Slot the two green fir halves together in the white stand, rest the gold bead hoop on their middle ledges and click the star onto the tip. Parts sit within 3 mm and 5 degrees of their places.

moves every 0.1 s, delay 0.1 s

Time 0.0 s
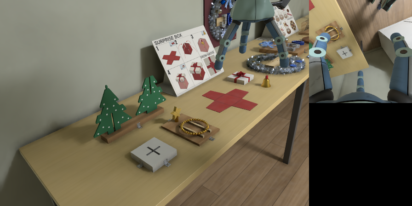C527 R549548391500600500481500402142t500418647i571541647m429541647e623455358

hold
B504499500
B514497500
B527494500
B540491500
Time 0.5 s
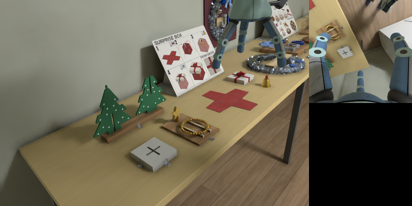C527 R544547393499600500481500402142t500418647i571541647m429541647e618455360

B550488500
B557487500
B560486499
B559486499
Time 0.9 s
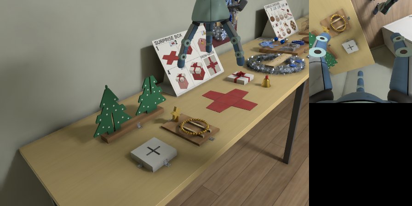C527 R524548402499600500481500402142t500418647i571541647m429541647e602455367

B556487500
B550489500
B540491500
B527494500
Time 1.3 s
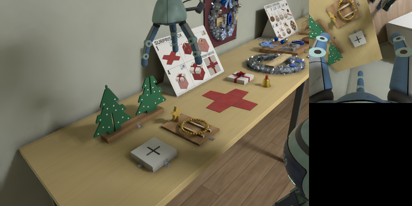C527 R502548412500600500481500402142t500418647i571541647m429541647e579455377

B513497500
hold
hold
hold
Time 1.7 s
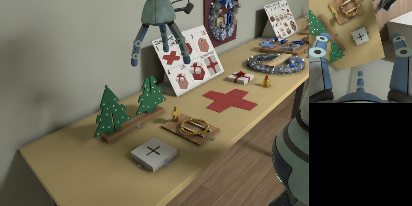C527 R497548413500600500481500402142t500418647i571541647m429541647e572455380

hold
hold
hold
hold
